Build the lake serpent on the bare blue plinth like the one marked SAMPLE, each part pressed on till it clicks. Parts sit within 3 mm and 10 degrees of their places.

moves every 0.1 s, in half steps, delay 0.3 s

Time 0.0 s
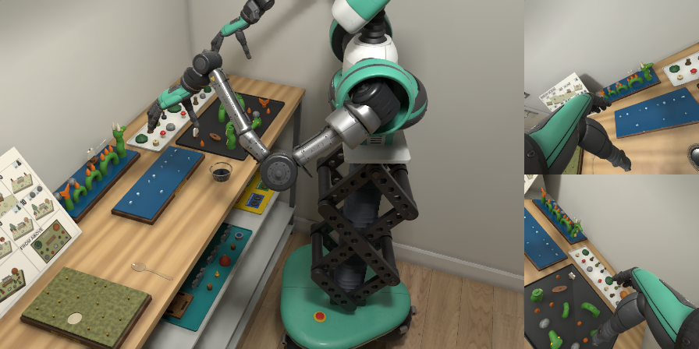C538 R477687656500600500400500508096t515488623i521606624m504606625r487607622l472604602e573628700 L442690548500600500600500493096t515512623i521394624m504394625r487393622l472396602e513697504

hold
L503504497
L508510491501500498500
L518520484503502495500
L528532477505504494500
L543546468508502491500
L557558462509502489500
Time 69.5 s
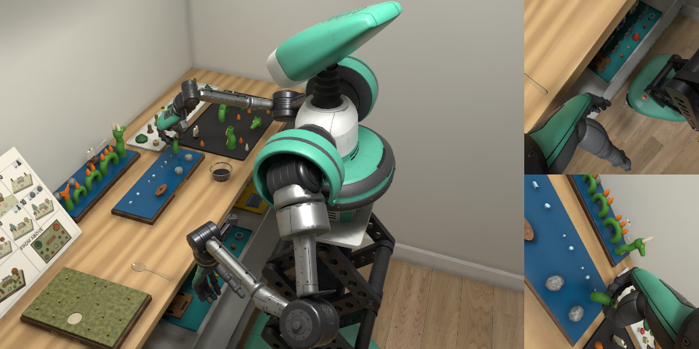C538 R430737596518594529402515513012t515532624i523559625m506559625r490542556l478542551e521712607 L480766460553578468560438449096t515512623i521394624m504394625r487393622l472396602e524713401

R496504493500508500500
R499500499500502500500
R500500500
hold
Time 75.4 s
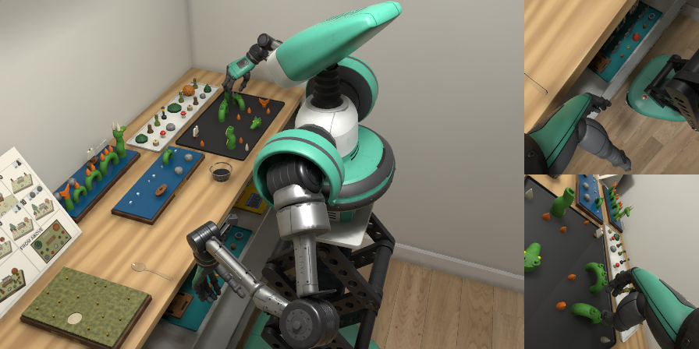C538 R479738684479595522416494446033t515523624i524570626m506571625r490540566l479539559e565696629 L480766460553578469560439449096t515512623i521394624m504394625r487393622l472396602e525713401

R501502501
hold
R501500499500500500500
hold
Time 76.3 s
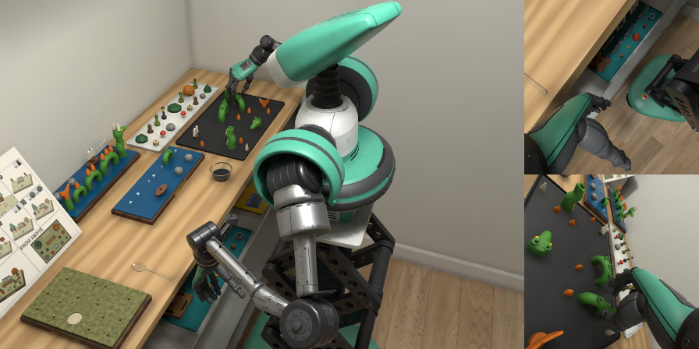C538 R481741687478595521418494443033t515523624i524570626m506571625r490540566l479539559e561696629 L480766460553578469560438449096t515512623i521394624m504394625r487393622l472396602e524713401

R500522500
R500512500
R500506500
hold
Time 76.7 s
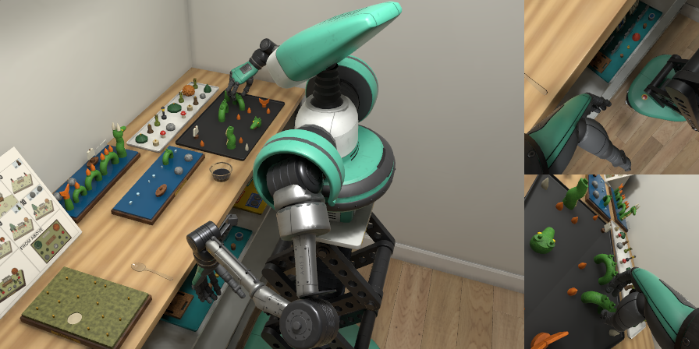C538 R481745687478595521418494443033t515523624i524570626m506571625r490540566l479539559e560698629 L480766460553578469560438449096t515512623i521394624m504394625r487393622l472396602e524713401

hold
Rt500503500i500496500m500497500
Rt500505500i500493500m500495500
Ri499493500m500495500
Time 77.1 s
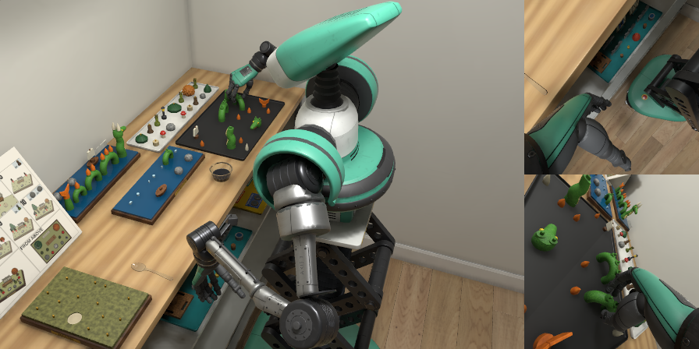C538 R481747687478595521418494443033t515523624i524570626m506571625r490540566l479539559e560698628 L480766460553578469560438449096t515512623i521394624m504394625r487393622l472396602e524713401

Rt500504500i499493500m500495500
Rt500504500i500493499m500495500
Rt500504500i500493499m500495500
Rt500499500i500499499m500495500
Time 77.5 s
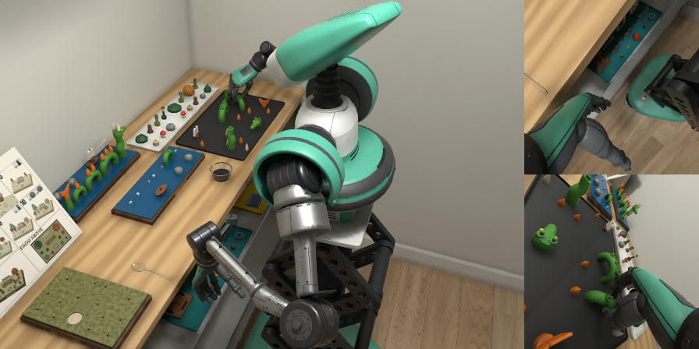C538 R481747687479595521418494443022t515528624i524563626m506566625r490540566l479539559e560698628 L480766460553578469560438449096t515512623i521394624m504394625r487393622l472396602e524713401

Rm500495500
Rt501508498i499496499m500498499
R500496500t502518495i499491498m500496497r500500498l500501498
R500492500t503525492i498488496m499492495r500500497l501500497
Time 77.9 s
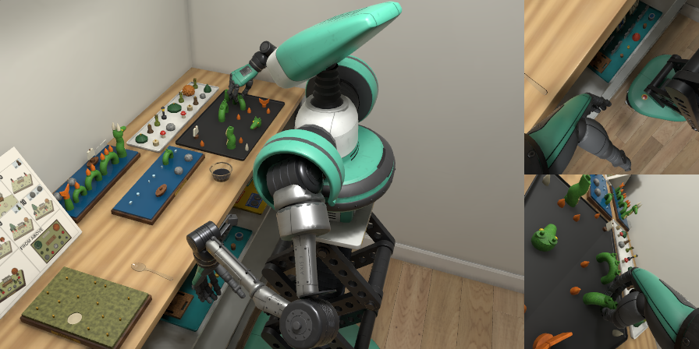C538 R481747687478595521418494443018t514527625i524560625m506561626r490540566l479539559e560698628 L480766460553578469560439449096t515512623i521394624m504394625r487393622l472396602e524713401

R500486500t502525492i498487495m499490495r500500497l501501497
R500484500t503523492i497487495r500500497l501501497
R500482500r500500497
R500482500r500500497l500500498
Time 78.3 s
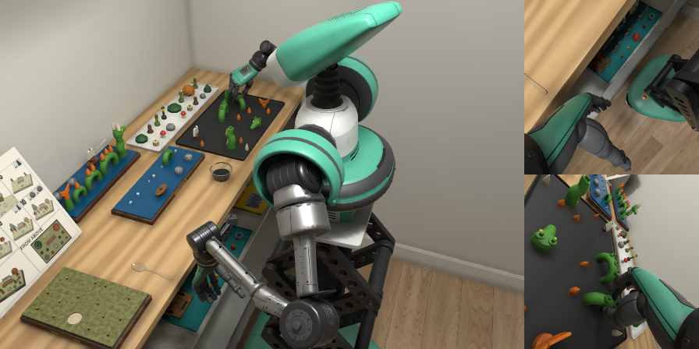C538 R481746687479595521418494443015t515530624i524559626m506560625r490540564l479539557e560698629 L480766460553578469560438449096t515512623i521394624m504394625r487393622l472396602e524713401

Rr500500497l500500498
R500496500
Rr500501498l500501498
hold
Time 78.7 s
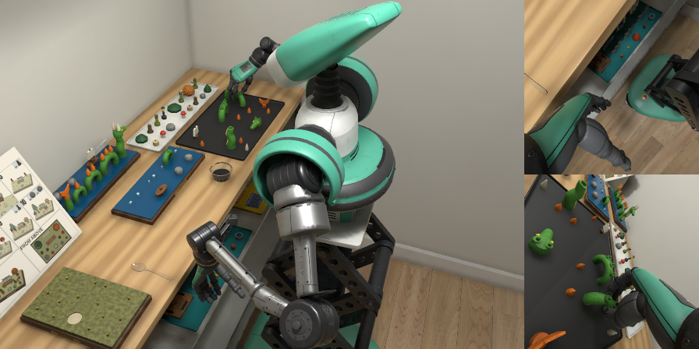C538 R481743687479595521418494443014t514530624i524559626m506560625r490540560l479540554e561697629 L480766460553578469560438449096t515512623i521394624m504394625r487393622l472396602e524713401

hold
R499492496r499501498l500501499
R496482490500502500500
R489466477500506500500
R477452461500510500500
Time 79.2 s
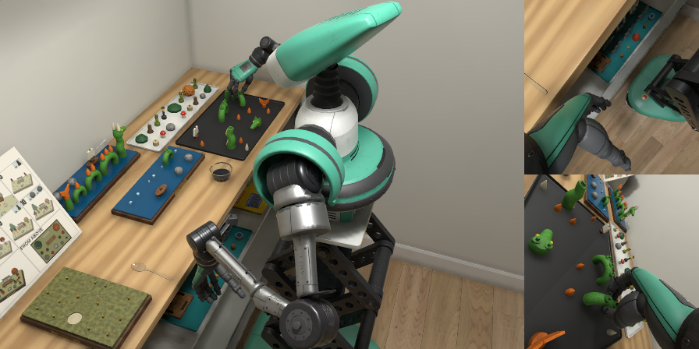C538 R481742687479595521418494443014t514530624i524559626m506560625r490541557l478541552e561697629 L480766460553578469560438449096t515512623i521394624m504394625r487393622l472396602e524713401

R467444439500516500500
R459444422500520500500e542476503
R451452410497522500500e533474504
R447464406496524501500
